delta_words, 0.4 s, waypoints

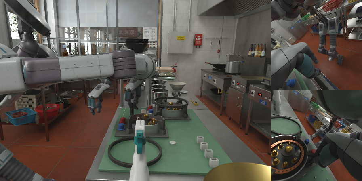R -18 341 1102, -4 100 -7, -82 -7 -57, 0, tips 21 45 153, 24 71 155, 9 56 79. L -238 378 1093, 0 100 0, 53 0 85, 9, tips 21 -37 153, 23 -79 155, 9 -54 92. Camera 466, 0 22 97, 100 -1 0

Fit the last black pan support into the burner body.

R left 1 down 4 near 2 tipaway 0 open 1t502516495i503484494m500500500 L right 0 close 1t500500500i500500500m500501499
